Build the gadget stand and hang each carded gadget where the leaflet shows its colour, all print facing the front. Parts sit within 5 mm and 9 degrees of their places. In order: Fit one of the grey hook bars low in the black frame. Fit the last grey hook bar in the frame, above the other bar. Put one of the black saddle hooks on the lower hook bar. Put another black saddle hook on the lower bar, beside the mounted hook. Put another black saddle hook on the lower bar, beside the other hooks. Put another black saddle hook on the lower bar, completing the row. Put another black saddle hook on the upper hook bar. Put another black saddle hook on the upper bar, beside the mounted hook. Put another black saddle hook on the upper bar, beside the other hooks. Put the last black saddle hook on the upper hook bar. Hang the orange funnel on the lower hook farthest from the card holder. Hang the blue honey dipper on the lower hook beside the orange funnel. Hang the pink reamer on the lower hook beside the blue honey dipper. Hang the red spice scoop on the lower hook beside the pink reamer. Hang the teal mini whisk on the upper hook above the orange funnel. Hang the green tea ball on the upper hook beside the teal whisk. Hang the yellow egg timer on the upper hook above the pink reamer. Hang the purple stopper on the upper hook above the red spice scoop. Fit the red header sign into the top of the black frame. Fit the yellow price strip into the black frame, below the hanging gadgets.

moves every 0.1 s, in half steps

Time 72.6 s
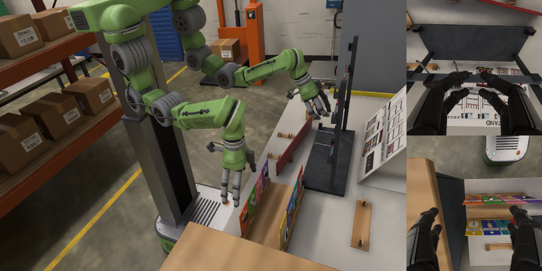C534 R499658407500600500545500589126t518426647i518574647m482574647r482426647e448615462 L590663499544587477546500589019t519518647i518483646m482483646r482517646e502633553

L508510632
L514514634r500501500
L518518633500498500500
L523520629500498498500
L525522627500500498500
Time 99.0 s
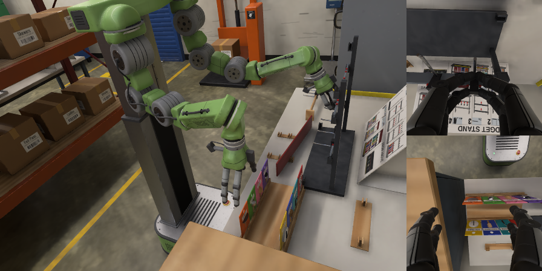C534 R499658408500600500545500589126t518426647i518574647m482574647r482426647e448615462 L612671518546585475546501589000t519508644i518495643m482485646r482514646e512630561

Lt500501501i500500501m500509497r500491497
Lt500504502i500495502m500505499r500495499
L498500500t500503501
Lt500500499i500500499m500509497r500491497
Lt500495498i500507497m500514495r500486495
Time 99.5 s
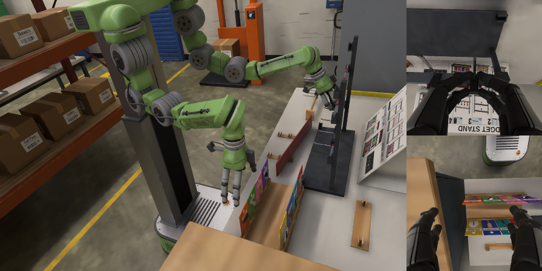C534 R499658407500600500545500589126t518426647i518574647m482574647r482426647e448615462 L612671518546585475546501589003t519511645i518492644m482485647r482515647e512630561

Lt500495498m500514494
hold
Lt500499500i500501500m500510496r500489496
Lt500501501i500499501m500508497r500491497
Lt500505501i500494502m500503498r500496498
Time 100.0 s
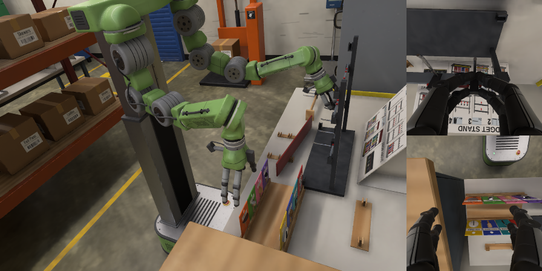C534 R499658408500600500545500589126t518426647i518574647m482574647r482426647e448615462 L612671518546585475546501589000t519509645i518495644m482485646r482515646e512630561

Lt500509502i500488503m500497500r500503500
Lt500510501i500486502m500495500r500505500
Lt500507501m500495500r500506500
Li500495501r500506501
Lm500499500r500506501
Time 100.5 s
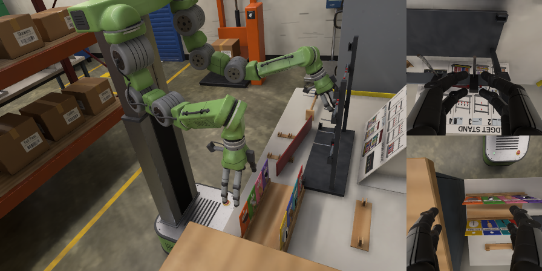C534 R499658407500600500546500589126t518426647i518574647m482574647r482426647e448615462 L612671518546585475546501589023t519520646i518481646m482480646r482519646e512630561

Lr500503501
Lr500499500
hold
hold
L487478507t500499500i500502500m500501500
L476460518t500496499i500507498m500506498r500494498
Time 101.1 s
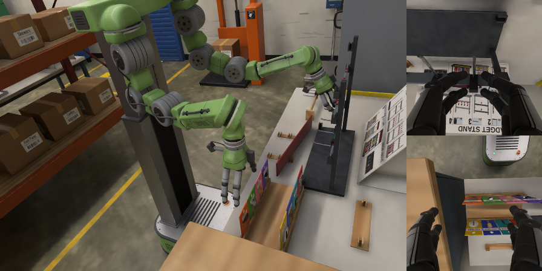C534 R499658407500600500545500589126t518426647i518574647m482574647r482426647e448615462 L611670518546585475546501589023t519520646i518481647m482480646r482520647e511630561

L474462541t500499500i500501500m500502500r500498500
L477476566t500498499i500504498m500504499r500496499
L486492597t500501501i500497501m500498501r500501501
L495506622
L504520633502500500500i500497501m500498501r500502501
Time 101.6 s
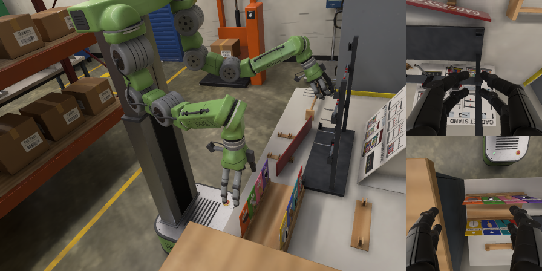C534 R499658407500600500545500589126t518426647i518574647m482574647r482426647e448615462 L607665539546585475546501589019t519518647i518483646m482482646r482517646e505633570

L512524634
L514528634
L514528634500500498500
L514530632
L514530630
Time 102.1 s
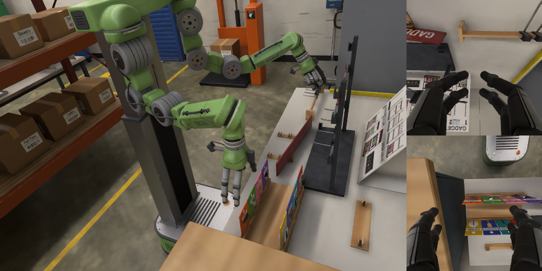C534 R499658408500600500545500589126t518426647i518574647m482574647r482426647e448615462 L611673575546585475546501589021t519518647i518481647m482481647r482518647e507634582

L511532626
L508536617
L504538595
L501538570502498498500
L499538544
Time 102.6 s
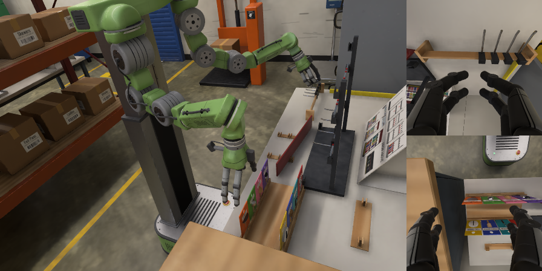C534 R499658408500600500545500589126t518426647i518574647m482574647r482426647e448615462 L614683603547585475546501589021t519518647i518481647m482481647r482518647e512633593

L497536524
L497534510
L498530502
L498518500
hold
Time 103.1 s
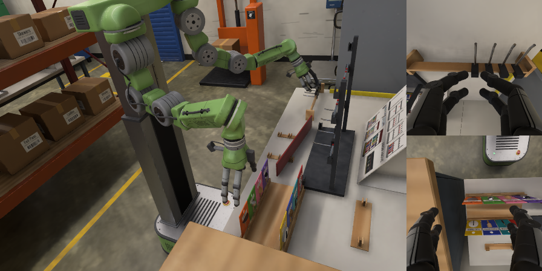C534 R499658408500600500545500589126t518426647i518574647m482574647r482426647e448615462 L614692607547585475546500589021t519518647i518481647m482481647r482518647e512634594

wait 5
L498498498
hold
hold
hold
L496512500
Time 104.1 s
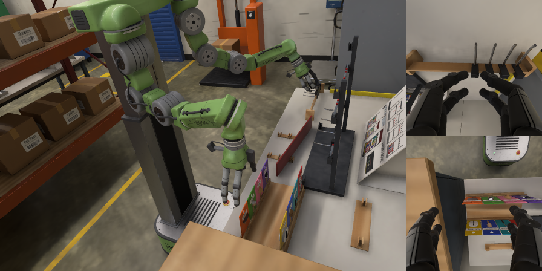C534 R499658408500600500545500589126t518426647i518574647m482574647r482426647e448615462 L614692606547585476546500589021t519518647i518481647m482481647r482518647e512635594

L496526500
L496530500
L498524500500498500500
L496520500
L496516498
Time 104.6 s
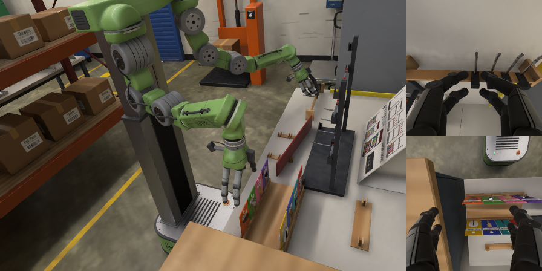C534 R499658408500600500545500589126t518426647i518574647m482574647r482426647e448615462 L614699606547585476545500589021t519518647i518481647m482481647r482518647e512636594

L495510493
L495506491
hold
hold
hold
L498500500t500494500i500505500m500505500r500495500
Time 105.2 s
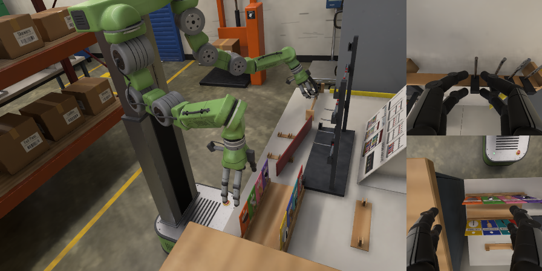C534 R499658408500600500545500589126t518426647i518574647m482574647r482426647e448615462 L613701605547585476545500589021t519518647i518481647m482481647r482518647e512637594

L498502500
Lt500494500i500505500m500505500r500495500
Lt500499499i500501499m500502499r500498499
Lt500497498i500505498m500507497r500493497
Lt500494497i500509496m500512495r500488495
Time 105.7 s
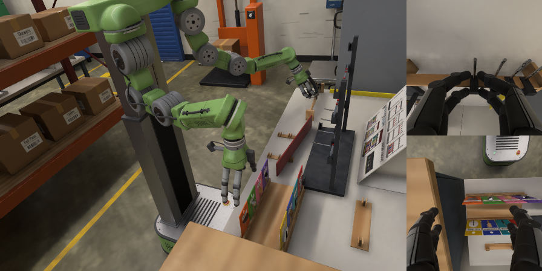C534 R499658408500600500545500589126t518426647i518574647m482574647r482426647e448615462 L613701605547585476545500589009t519512646i518487646m482485647r482515647e512637594

Lt500492497i500511496m500514495r500486495
Lr500486495
L498494500m500513495
L498474500
L498454500
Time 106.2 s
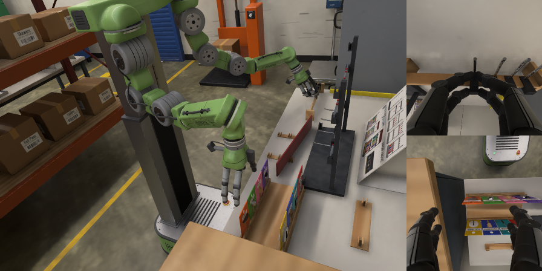C534 R499658408500600500545500589126t518426647i518574647m482574647r482426647e448615462 L613700605547585476545500589000t519507644i518494643m482485646r482514646e512636594

L496442496
L496438483
L493436455498500498500
L488438426496502496500
L484436404495502493500
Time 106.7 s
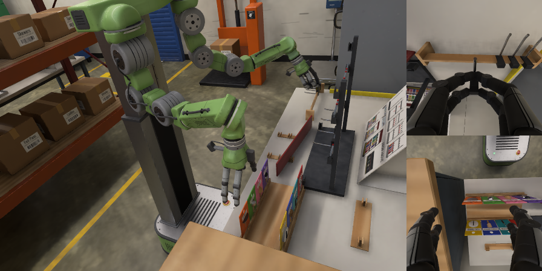C534 R499658408500600500545500589126t518426647i518574647m482574647r482426647e448615462 L612684596549584475545500589000t519506644i518495643m482485646r482514646e507636589

L481430389495500493500
L480428385495500493500
L480430385497502494500
L478430385497502494500
L476430385495502493500e481500468
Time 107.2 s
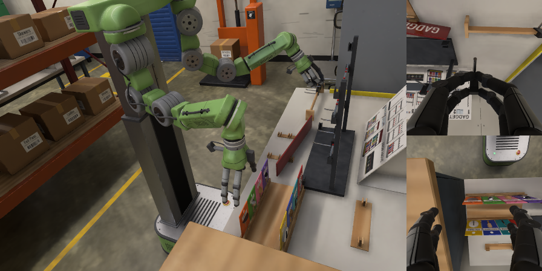C534 R499658408500600500546500589126t518426647i518574647m482574647r482426647e448615462 L607665566554580473545499589000t519507644i518494643m482485646r482514646e499636579

L472432384494502495500e485498468
L468432386496500496500e491492469
L466430386496500496500
L462434387
L460432387498502498500
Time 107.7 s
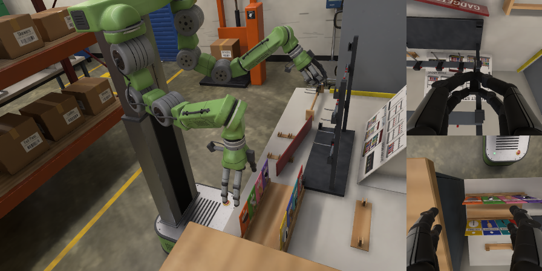C534 R499658408500600500545500589126t518426647i518574647m482574647r482426647e448615462 L598646535558577471545500589000t519507644i518494643m482485646r482514646e496634570

L457434389498502498500
L457434391
L457436391498502500500
L457436389496502498500
L459436389
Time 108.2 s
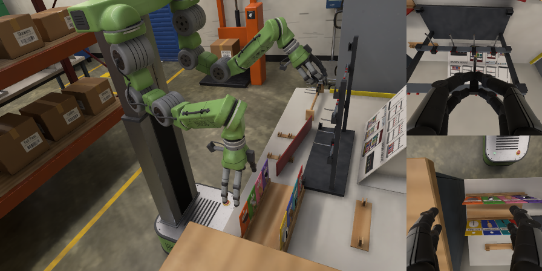C534 R499658407500600500545500589126t518426647i518574647m482574647r482426647e448615462 L587629505559575470545500589000t519507644i518494643m482485646r482514646e497626558

L464442386496500496500
L468448382495500491500
L474460387495502489500
L481466395495502489500
L491480417495500491500
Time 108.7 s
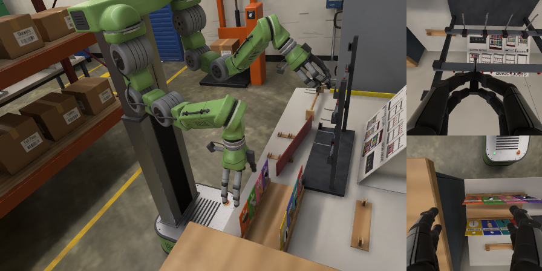C534 R499658407500600500545500589126t518426647i518574647m482574647r482426647e448615462 L579616473564570468545499589000t519506644i518495643m482485646r482514646e499618541

L498492439495500493500
L510508463
L516516482496502498500
L513512495
L504504502
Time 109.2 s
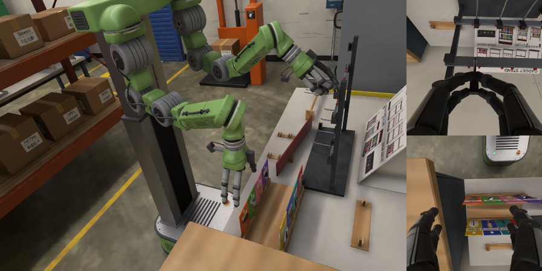C534 R499658407500600500545500589126t518426647i518574647m482574647r482426647e448615462 L581618463566567466546501589000t519506644i518495643m482485646r482514646e500617536

hold
hold
hold
hold
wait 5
L499498506
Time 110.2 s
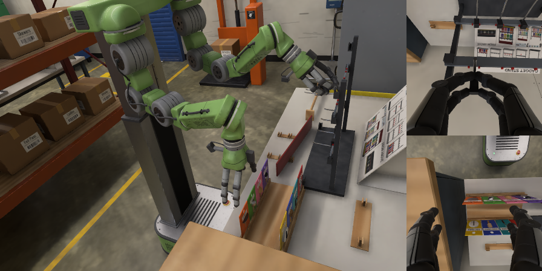C534 R499658407500600500545500589126t518426647i518574647m482574647r482426647e448615462 L581618463566567466546501589000t519507644i518494643m482485646r482514646e500617536

hold
hold
hold
L498502504
L498506504500500498500
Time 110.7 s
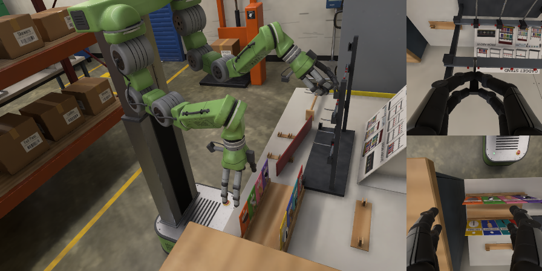C534 R499658407500600500545500589126t518426647i518574647m482574647r482426647e448615462 L581618463566567466546500589000t519507644i518494643m482485646r482514646e500617536

L498508504
L498510504
L498510504
L498510504
L498510504
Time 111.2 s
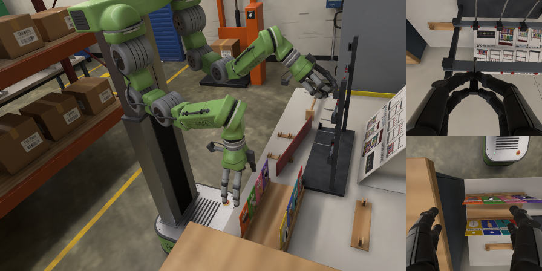C534 R499658407500600500545500589126t518426647i518574647m482574647r482426647e448615462 L581621463566567466546500589000t519507644i518494643m482485646r482514646e499619537

L498510504
L500510502500500498500
L500510502
L498510504
L498508504
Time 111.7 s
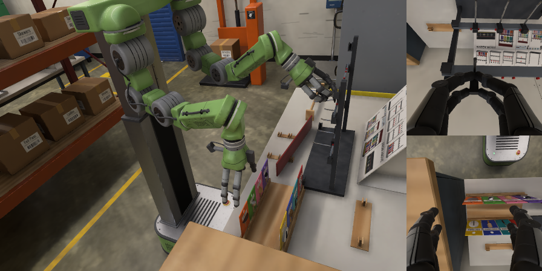C534 R499658407500600500545500589126t518426647i518574647m482574647r482426647e448615462 L581625463567566466546499589000t519507644i518494643m482485646r482514646e498621538

L500506502500500502500
L506506499503500506500
L510504497506500515500
L506502499508500519500
L502502502
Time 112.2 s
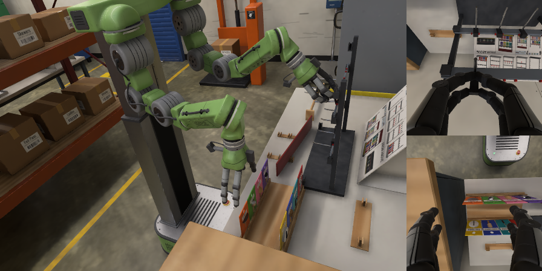C534 R499658407500600500545500589126t518426647i518574647m482574647r482426647e448615462 L582625462560574469546500589000t519506644i518495643m482485646r482514646e501616535

hold
hold
L500498504
hold
hold
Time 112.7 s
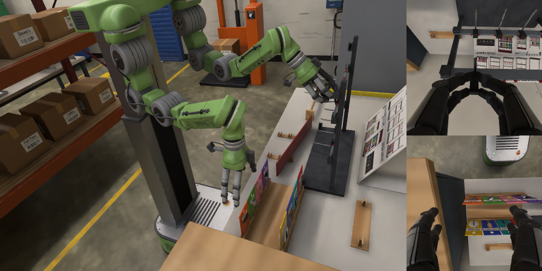C534 R499658407500600500545500589126t518426647i518574647m482574647r482426647e448615462 L582626463560574469546500589000t519506644i518495643m482485646r482514646e502615535

hold
hold
hold
L500500502503500508500
L504502498508500519500
L506506499512500521500
